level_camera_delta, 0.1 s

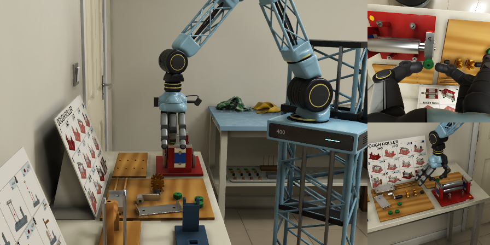R -34 411 1603, 0 100 0, 7 0 -100, 27, tips 0 -26 158, 30 124 157, 0 24 161, -30 125 157. Base. Camera 1404, 0 21 98, 100 -2 0

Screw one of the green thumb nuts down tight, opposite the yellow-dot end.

R500500500500453500499t500500500i500499500m500500500r500500500 B500500500
